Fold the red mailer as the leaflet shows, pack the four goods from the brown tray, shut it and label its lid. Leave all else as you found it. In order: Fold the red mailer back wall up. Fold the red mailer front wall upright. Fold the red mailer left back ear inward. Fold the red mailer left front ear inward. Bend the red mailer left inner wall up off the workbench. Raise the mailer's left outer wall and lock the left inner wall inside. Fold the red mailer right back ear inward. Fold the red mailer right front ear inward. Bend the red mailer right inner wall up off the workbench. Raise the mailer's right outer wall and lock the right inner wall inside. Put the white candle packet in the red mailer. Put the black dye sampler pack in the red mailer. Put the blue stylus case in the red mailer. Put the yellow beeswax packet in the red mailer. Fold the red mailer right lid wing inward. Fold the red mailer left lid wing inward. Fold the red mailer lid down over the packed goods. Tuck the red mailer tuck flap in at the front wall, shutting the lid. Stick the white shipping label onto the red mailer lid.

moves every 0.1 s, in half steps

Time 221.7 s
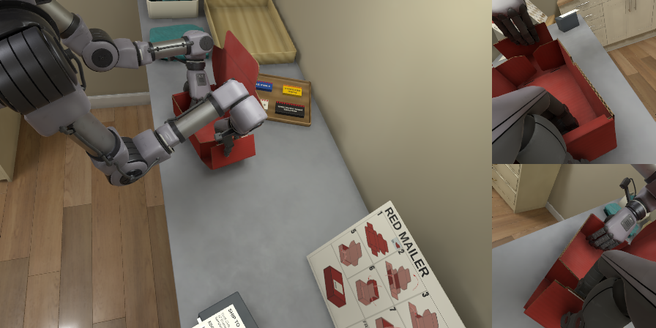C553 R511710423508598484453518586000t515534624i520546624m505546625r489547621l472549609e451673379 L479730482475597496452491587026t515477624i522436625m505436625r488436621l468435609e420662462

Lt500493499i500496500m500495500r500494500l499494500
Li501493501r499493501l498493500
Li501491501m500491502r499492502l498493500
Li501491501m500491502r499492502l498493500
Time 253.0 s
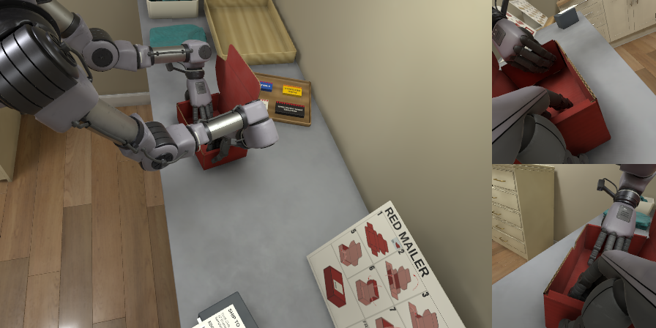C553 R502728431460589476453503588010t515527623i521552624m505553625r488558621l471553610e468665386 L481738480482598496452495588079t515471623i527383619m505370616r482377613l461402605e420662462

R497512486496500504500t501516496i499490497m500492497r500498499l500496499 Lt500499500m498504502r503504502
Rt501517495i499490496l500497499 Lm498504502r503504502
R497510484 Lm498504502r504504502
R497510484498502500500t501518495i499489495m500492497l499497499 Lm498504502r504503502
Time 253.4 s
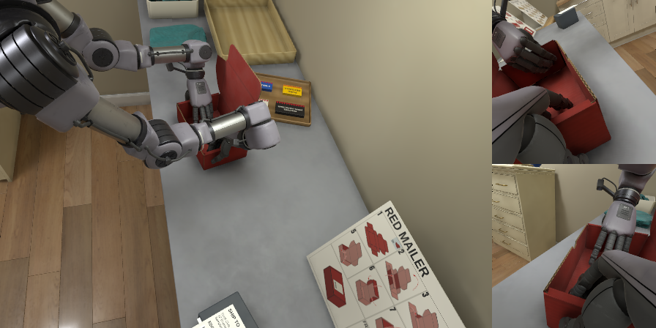C553 R502729431457587475453503588007t516529623i521551624m505552625r488556620l471551609e470664386 L481737480481598496452495588079t515471624i527383619m505370616r482377613l461402605e420662462

R497510484t501518494i499488494l499497499 Lm498504502r504504502
Rt501519494i499487494m500491496l499497499 Lm498504502r504504502
R495510484t501519494l499497499 Lm498504502r504504502
Rt501520493i499486493r500499500l499497499 Lt500499500m498504502r504504503
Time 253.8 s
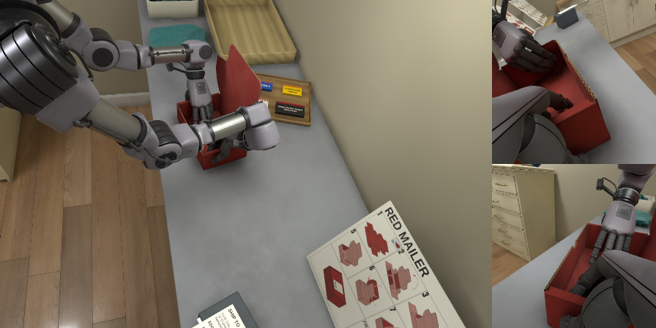C553 R502729430457587475453503588005t516531623i521551624m505552625r488556620l471551609e470665386 L481738480481598496452495588079t515471624i527383619m505370616r482376613l461402605e420662462

Rt501521493i499485493m500490495l499497499 Lt500498500m498505503r504504503
Rl498497499 Lm498505503r504505503
Rt501522492i499484492r500499500l498497499 Lm498505502r504505503
Rt501523491m500490495l498498499 Lt499498499m498505502r504505503
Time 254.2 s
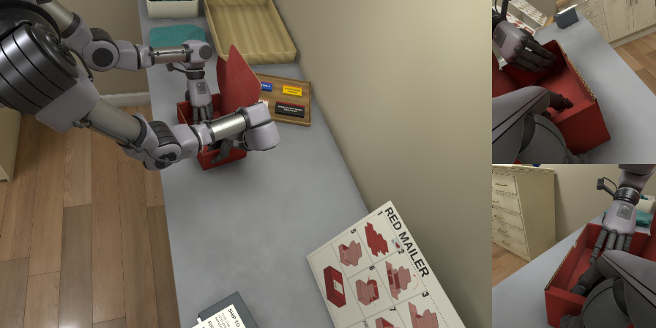C553 R502729430457587475453503588004t516531623i521551624m505551625r488555620l471551609e469665386 L481737480481598496453495588079t515471624i527383619m505370616r482376613l461402605e420662462

R495514490t501521492i499485492l498498499 Lm498505502r504505503
R495520490t501517495i499488495m500491496l498498499 Lm498504502r504505503
R495524490t500513496i499490496m500493497l498499500 Lt501502501m498503502r504504502
R493526491t501514495i499491496m500495498l499502501 Lt501501501m498503502r504505502
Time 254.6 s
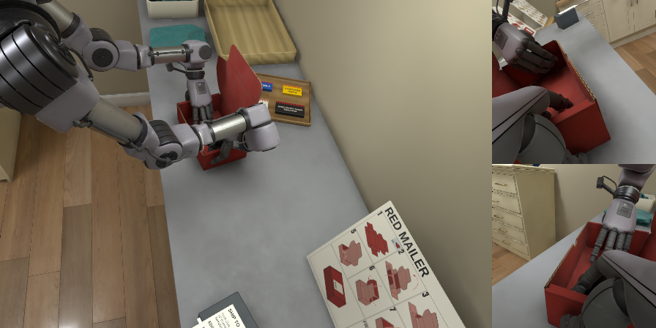C553 R502730430457587474453503588003t516532623i521550624m505550624r489555620l471550608e470664386 L481738480482598496452495588078t514470623i527383619m505371616r482376613l461402605e420662462

R495524490t501514496i499492497m500496498 Lm498503502r504505502
R493524493t501512497i499493497 Lt500501500m498503502r504505503
R493524493t500511497 Lm498503502r504504503
R493526493t500511497r500501501 Lm498503502r504505503
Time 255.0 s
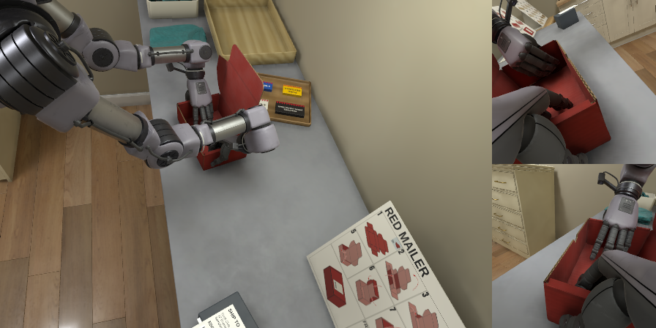C553 R502732430458587475453503588004t517531623i521551625m505551625r489555620l471552609e470664387 L481737480482598496453495588078t514470624i527383619m505371616r482377613l461402605e420662462

R491530491t500511497 Lm498503501r504504502
R489532489i499494497 Lm498503501r504505502
R487532487r500499500 Lm498503502r504505502
R485532487t500511497 Lm498503502r504505503
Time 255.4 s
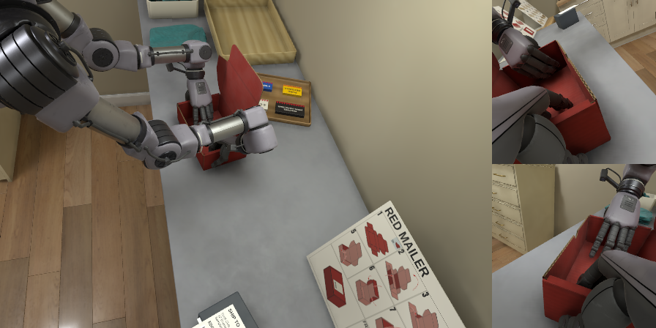C553 R503734430462589476453504588005t517530623i521550624m505550624r488555621l471552609e469665386 L481738480482598496452495588078t514471623i527383619m505371616r482377613l461402605e420662462

R485532487 Lt500499500m498503502r504505503
Lm498503502r504505503
Lm498503502r504505503
Lm498503502r504505503
Rt500515495i499493497r500499500 L492510499m499502501r503504502
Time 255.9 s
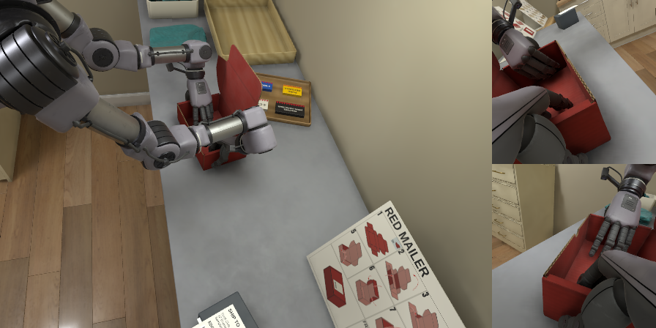C553 R503735430463590477453504588005t517530623i521550624m505550624r489554621l471552609e469665386 L481737480482598496452495588078t514470623i527383619m505371616r482377613l461402605e420662462

R487522487493502513500t501523491i499489495m500494497l500499500 L494506501502498504500m500501500r501501501
R491518491495500510500t501524491i499488495r500498500 L496498502502500502500t500501500m500500499r500499500
R493514493495500510500t501527490i499484494m500490496 L498488502500500502500i500499500m500499500r500499500l500499500
R495510494497502508500l500499500 L500478500t500502500i500499499m500499500r500500499
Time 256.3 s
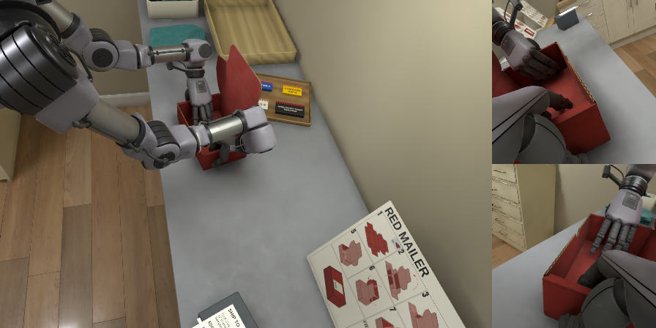C553 R503735430463590476453504588003t517531623i521550625m505550625r489552621l471551609e469665386 L481736480482598495452495588079t514471623i527383619m505371616r482376613l461401605e420662463

R496508496r500498499 L500468502498502502500t500509501i500503502m500509505r501507504l500501501
R498506496498500504500l500499500 L500462500496502504500t500513501i499506503m500516507r501512506l501505502
R498504496 L500456502496502504500t501515500i499507503m500517507r501511506l501506503
R498502498 L498450502496502502500t501514500i499508503m500512504r501509504l501505502
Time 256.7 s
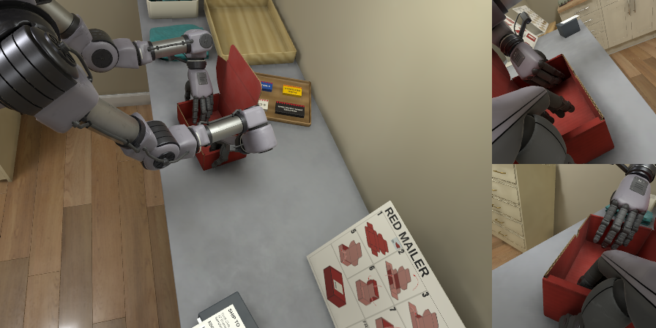C553 R503734430463590476453504588003t517531623i521549625m505550625r489551620l471550609e469665386 L481728481480598494454496589081t515483624i526389622m505385622r483387619l462405607e420662462

R500500498500500502500 L496444502496502498500t500513500i499507503m500507503r501506503l501504502
L492436505498500496500t500510501m500504502
R498500498 L487434509499500492500t500506500i500504501m500503501r500503501
R498500498500502500500 L479438514501500490500i500504501m500503500r500503500
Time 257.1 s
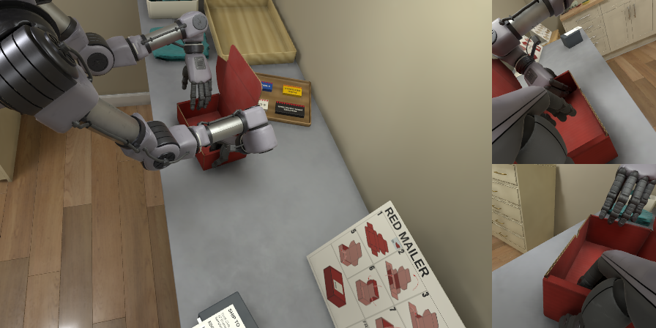C553 R503734430463590476453503588003t516531623i521549625m505550625r489551620l471550609e469665386 L480714482484598492454499589087t515496625i526397625m505393625r484393622l463409608e417664460

R492502495500506500500 L458456524503498490500m500503500r500503500
R485502489500508500500 L443472533503494492500i500502500m500503500r500503500
R481502486500508500500 L431482540503494492500i500503500m500503500
R479502484500510500500 L431488540503494494500i500503500m500503500r500503500
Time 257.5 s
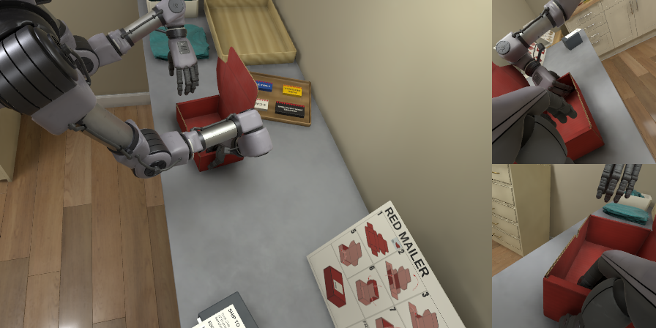C553 R500734428462590479458503591003t516531623i521549625m505550625r489551620l471550609e464668382 L467706490492600495451500587083t515497624i525401626m505397625r484397621l463409609e405670462

R474500480498512500500 L433494542504492496500i500503500m500503500r500503500
R470500477498516502500 L436498544502490496500m500503500r500503500
R466502473500522502500 L438500544502490496500i500502500m500503500r500503500
R465502469500526500500 L443502539502488498500i500502500m500503500
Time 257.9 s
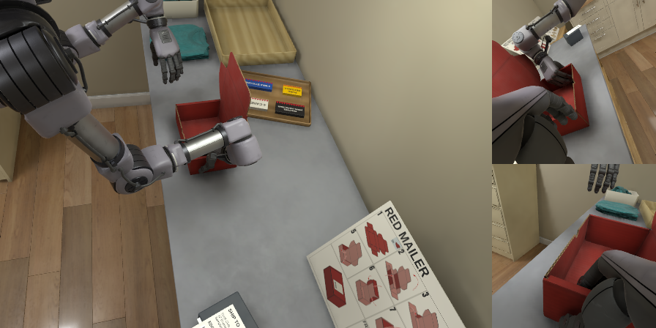C553 R493734423459590484471503596003t516531623i521549625m505550625r489551620l471550609e455673374 L453705499495600497445500583080t515497624i525404626m505400625r485401621l463409609e387673471

R465502469500528500500 L449504535502488498500i500503500m500503500r500503500
R469502471500528500500 L453502536502486498500i500503500m500503500
R472500474500528502500t503527489l500499500 L453500536502484498500i500503500m500503500r500503500
R476500476500528502500 L451500536500484498500i500503500r500503500
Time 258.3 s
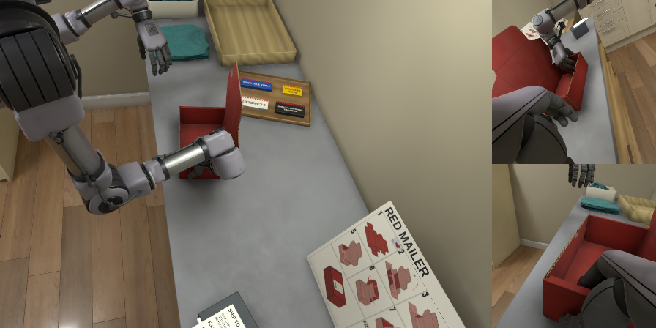C553 R486734417457590493491503600003t516531623i521549625m505550625r489551620l471550609e443677362 L443705507497600498436500577076t515497624i525408626m505404625r485404621l463409609e370672480

R480502478500528500500 L449502537500482498500m500503500r500503500
R482502479500528500500 L451502536502482498500r500503500
R486502483500528502500 L453500536502480500500m500503500r500503500
R490502483500528502500 L455502536502478500500m500503500r500503500
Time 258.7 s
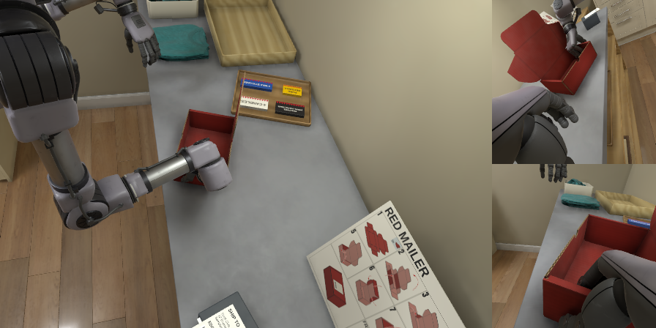C553 R483734413456590503513503599003t516531623i521549625m505550625r489551620l471550609e434677352 L432705515498600498425500566074t515497624i524409626m505407625r485408621l463409609e352665490

R493502487500528500500 L457502536502478498500
R493502487500528500500 L459502532502478498500
R495500490500528500500 L461500534502476500500
R497500490500528502500 L463500533500476500500
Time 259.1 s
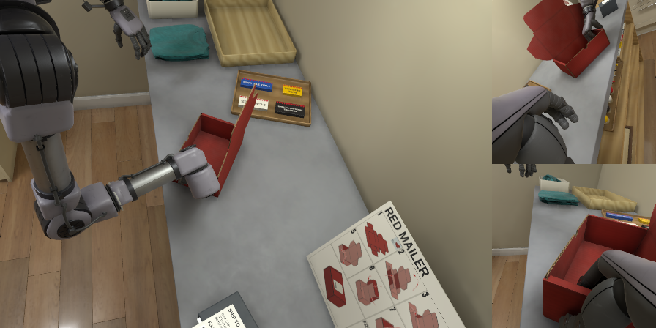C553 R482734411458590512533503594003t516531623i521549625m505550625r489551620l471550609e427676346 L424705523499600499415500552073t515497624i524409626m505409625r485409621l463409609e336653498

R497502494500524502500 L465502531500476498500
R497502494500520500500 L465502533502472498500
R498502496500516500500 L467500531502472500500
R500502498500512500500 L470500529502472500500
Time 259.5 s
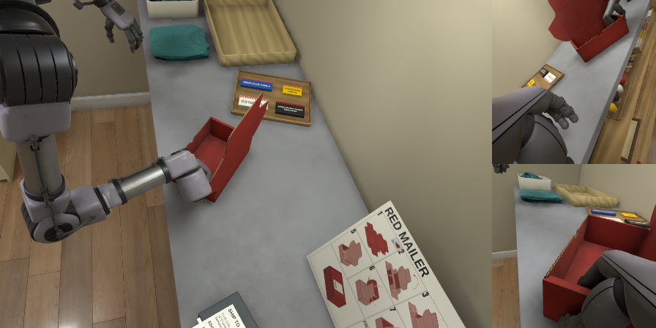C553 R482734410460590517545503589003t516531623i521549625m505550625r489551620l471550609e422675343 L417705529500600499407500536073t515497624i524409626m505409625r485409621l463409609e325639504

R500504498500508502500 L475502530502472500500
R500506498500506502500t504528489m500490495l500498499 L476502526500474500500
R500504498 L485500515500484498500
hold
